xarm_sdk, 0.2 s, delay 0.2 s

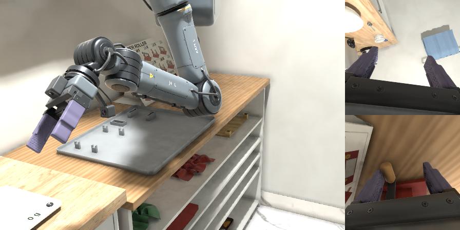R 98 -786 887, -6 16 -99, -93 -36 -1, 80. L 161 702 1208, 19 82 -54, -77 47 44, 94. Base. Camera -190 1320 1499, 18 -92 -35, -98 -18 -4
right.set_servo_cartesian([98.4, -786.4, 887.3, -179.6, 9.9, -68.9])
right.set_gripper_position(720)
left.set_servo_cartesian([161.1, 702.5, 1208.0, 140.8, 46.0, -151.8])
left.set_gripper_position(850)
base.move(0.0, 0.0, 0.0)

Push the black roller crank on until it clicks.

right.set_servo_cartesian([106.9, -784.6, 902.3, -179.6, 9.9, -68.9])
base.move(-0.1, 0.3, 0.0)
